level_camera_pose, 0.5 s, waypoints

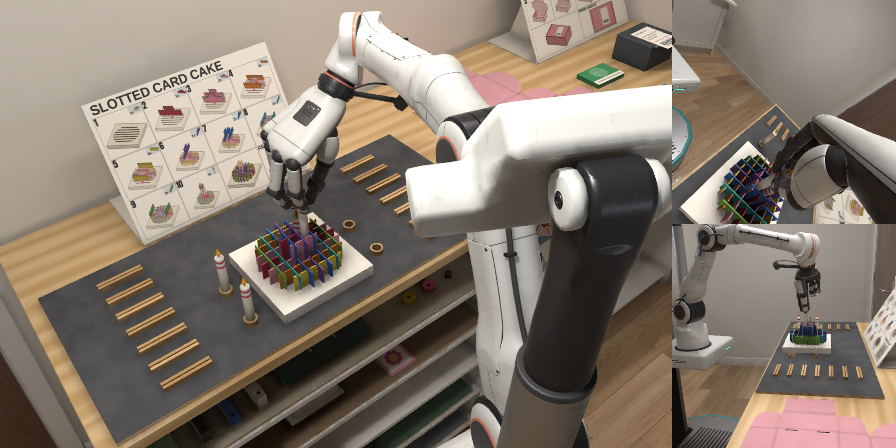R -88 729 900, -12 99 3, -71 -7 -70, 5, tips 22 50 176, 33 74 177, 9 79 177, -14 61 79, -31 60 72. Base. Camera 914, -3 66 75, 100 4 0
R478682475488599503429493430005t500500500i500500500m500500500r500500500l500500500 B500500500

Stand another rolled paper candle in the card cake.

R478686475488599503429493430000t499511496i499498499m499492496l501500500
